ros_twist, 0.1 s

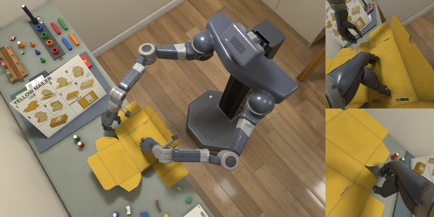R 700 -200 943, -5 11 -99, 99 10 -4, 37, tips 16 23 124, 21 74 125, 4 76 125, -13 77 121, -28 78 109. L 599 15 896, 1 -1 -100, -23 97 -1, 96, tips 15 12 123, 21 -106 124, 4 -107 125, -13 -107 122, -27 -101 104. Base. Camera 680 344 2372, -16 -30 -94, -80 59 -5

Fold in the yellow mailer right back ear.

right_twist: {linear: {x: 0.034, y: 0.013, z: -0.105}, angular: {x: 0.02, y: 0.06, z: -0.26}}
right_gripper: {position: 0.033}
right_thumb: {thumb_x: -0.004, thumb_y: 0.014, thumb_z: -0.002}
right_index: {index_x: 0.000, index_y: -0.016, index_z: 0.000}
right_middle: {middle_x: 0.000, middle_y: -0.028, middle_z: -0.003}
right_ring: {ring_x: 0.000, ring_y: -0.012, ring_z: 0.000}
right_little: {little_x: 0.000, little_y: -0.012, little_z: 0.000}
left_twist: {linear: {x: 0.001, y: 0.003, z: -0.013}, angular: {x: 0.00, y: 0.00, z: 0.00}}
left_gripper: {position: 0.096}
left_thumb: {thumb_x: 0.000, thumb_y: 0.000, thumb_z: 0.000}
left_index: {index_x: 0.000, index_y: 0.000, index_z: 0.000}
left_middle: {middle_x: 0.000, middle_y: 0.000, middle_z: 0.000}
left_ring: {ring_x: 0.000, ring_y: 0.000, ring_z: 0.000}
left_little: {little_x: 0.000, little_y: 0.000, little_z: 0.000}
cmd_vel: {linear: {x: 0.000, y: 0.000}, angular: {z: 0.00}}
